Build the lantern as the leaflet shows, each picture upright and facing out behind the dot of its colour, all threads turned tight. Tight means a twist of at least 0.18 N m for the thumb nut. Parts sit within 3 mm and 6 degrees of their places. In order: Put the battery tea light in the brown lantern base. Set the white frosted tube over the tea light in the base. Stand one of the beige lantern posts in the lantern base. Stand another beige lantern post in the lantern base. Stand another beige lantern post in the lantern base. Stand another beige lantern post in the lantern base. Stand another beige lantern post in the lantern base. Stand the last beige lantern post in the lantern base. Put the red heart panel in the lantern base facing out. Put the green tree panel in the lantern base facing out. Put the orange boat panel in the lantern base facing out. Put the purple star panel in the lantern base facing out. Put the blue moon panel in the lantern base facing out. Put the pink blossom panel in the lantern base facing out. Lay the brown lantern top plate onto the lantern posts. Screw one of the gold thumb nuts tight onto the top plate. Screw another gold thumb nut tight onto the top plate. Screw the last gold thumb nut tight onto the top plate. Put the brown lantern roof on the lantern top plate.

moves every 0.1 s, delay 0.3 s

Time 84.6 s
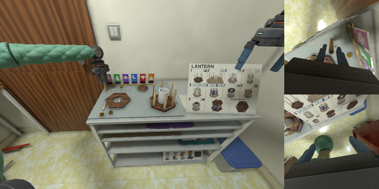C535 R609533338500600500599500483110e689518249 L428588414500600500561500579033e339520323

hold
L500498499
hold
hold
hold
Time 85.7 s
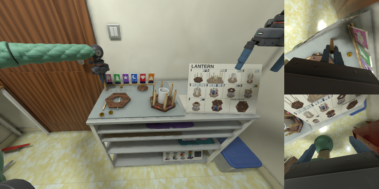C535 R609533338500600500599500483110e689518249 L428585414500600500561500579014e339519323

L544479485e523484519
L551480483e527481521
L553481482e530480522
L554480482e532480522
L553479482e534481522
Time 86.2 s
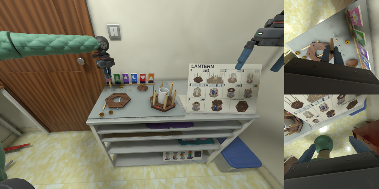C535 R609533338500600500599500483110e689518249 L446574408500600500561500579014e347511328

L553479482e535481521
L553479482e537480520
L553479482e540480520
L552480482e540482519
L552480482e542483518
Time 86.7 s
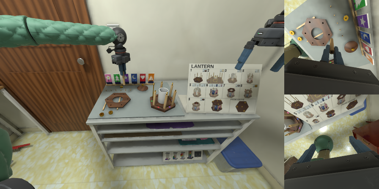C535 R609533338500600500599500483110e688518249 L479562398500600500561500579014e364499338

L550481483e542484516
L546482484e541486514
L543483484e540486512
L537485487e535489510
L531487489e531492509
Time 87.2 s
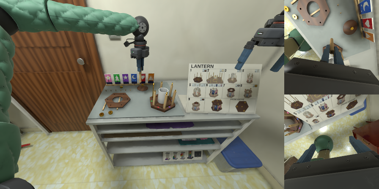C535 R609533338500600500599500483110e688518249 L504553389500600500561500579014e385488345

L521495492
L514501494
L506505497
L501505499
L499503499
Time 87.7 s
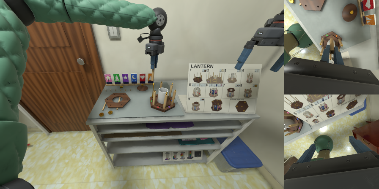C535 R608533338500600500599500483110e688517249 L519549384500600500561500579014e398483348

hold
hold
hold
hold
hold
hold
